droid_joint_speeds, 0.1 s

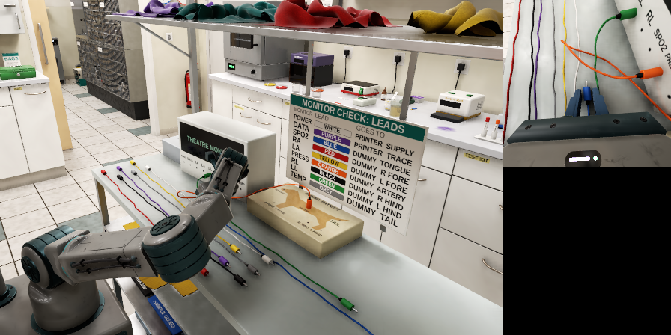R joints 70 69 100 114 -41 67 -51, 484 30 876, -1 57 -82, 100 0 -1, 21. Torso joints 353. Base. Camera -20 -827 1437, 56 72 -40, 79 -61 1

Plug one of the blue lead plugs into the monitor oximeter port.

[0.00, 0.00, 0.00, 0.00, 0.00, 0.00, 0.00, 1.00, 0.000, 0.000, 0.000, 0.00]
